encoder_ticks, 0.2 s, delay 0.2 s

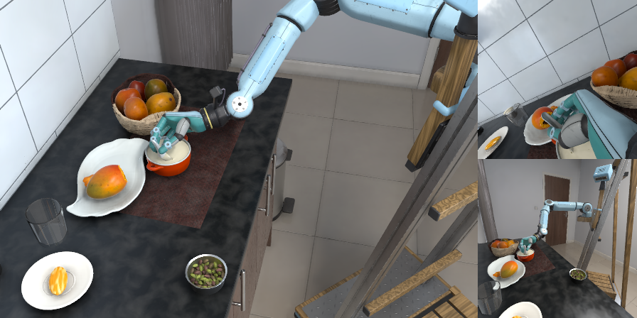R joints -20 85 53 91 -25 -38 26, 558 643 100, -35 86 -38, 90 42 11, 9, tips 15 32 125, 21 56 126, 4 55 126, -13 57 121, -28 50 109. Torso joints 785. Camera -404 992 953, 63 -39 -67, -53 -85 -1
1823,3015,2647,3084,1767,1621,2347,9,15,32,125,21,56,126,4,55,126,-13,57,121,-28,50,109,785

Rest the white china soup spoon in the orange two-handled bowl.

1819,3017,2644,3079,1771,1623,2346,0,17,45,121,20,48,123,4,53,124,-12,55,120,-28,51,109,785
